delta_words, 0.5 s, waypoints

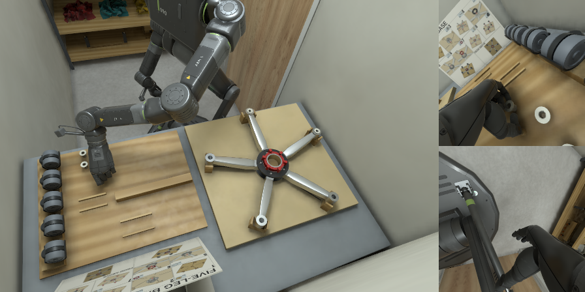R -188 1288 1168, 83 54 12, -53 72 44, 96, tips 15 -12 123, 21 106 124, 4 106 125, -12 107 122, -28 104 102. L -323 942 453, 0 100 0, -25 0 97, 16, tips 17 -25 106, 17 -68 108, 7 -43 74, -10 -40 66, -21 -40 59. Base. Camera 1776, 9 84 54, 99 -11 0

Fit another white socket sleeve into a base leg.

R right 0t500500500i500500500m500500500r500500500l500500500 L right 0 close 10t501494500i502510500m500500500r500500500l500500499 B500500500
